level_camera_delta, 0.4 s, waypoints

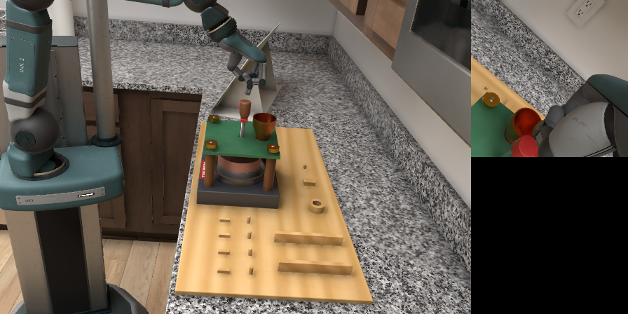R 51 364 979, 0 100 0, 100 0 -5, 0, tips 31 55 85, 17 52 126, 6 44 81. Base. Camera 1556, 4 49 87, 100 -8 0

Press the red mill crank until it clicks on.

R500503500500500500500t490489497i500496499m500499493 B500500500
